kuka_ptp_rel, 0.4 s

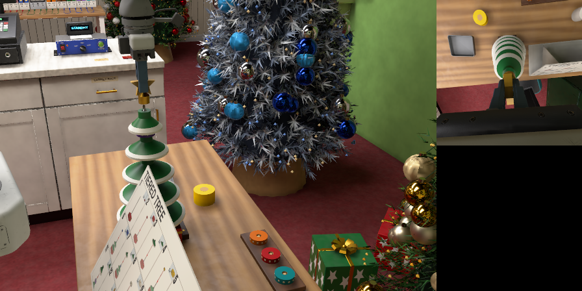R joints -2 7 118 0 55 -163, 470 14 1130, 0 0 -100, -26 -97 1, 12. Torso joints 572. Camera 83 -911 1429, 49 77 -41, 84 -54 0

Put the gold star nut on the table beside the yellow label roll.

PTP_REL {A1 -0.36, A2 5.38, A3 -8.86, A4 0.54, A5 3.56, A6 5.91}
GRIP(0.0)
